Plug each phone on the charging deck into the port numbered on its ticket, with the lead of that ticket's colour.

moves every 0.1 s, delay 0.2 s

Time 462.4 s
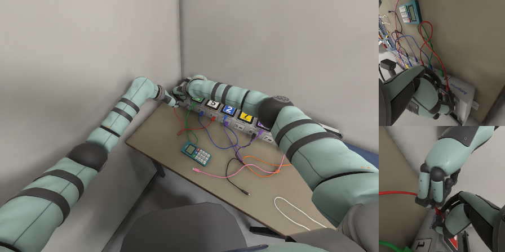C555 R490627384501595531416484552002t516528590i516549591m506537553e562571311 L483620376515554583422455544018t514482590i514439591m505464562e433591285 E491546

R502499499500499500500t500514493i502488493 L511509503
Ri502487493 L511509504i500505500
R501499499500499500500i502487492 L508508504i500505500
L504506503t500499500i500505500
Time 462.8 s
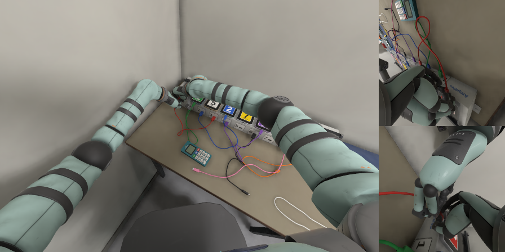C555 R490627384501595531416484551002t516529590i517549591m506537553e562571311 L487624378515554583422455544012t514478591i514443591m506464562e436590285 E491546

L501503501t500498500i500505500
Lt500497500i500505500
Li501505500
Lt500497500
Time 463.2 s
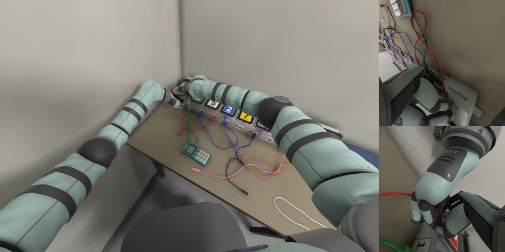C555 R490627384501595531415484551002t516529591i516549591m506537553e562571311 L488627380515554583422455544007t514476591i515448591m506464562e440588287 E491546

Lt500497500i500502500
Lt500497500
Lt501496500
Lt500500499i500501499
L501498499t501496497i501505497m500500498
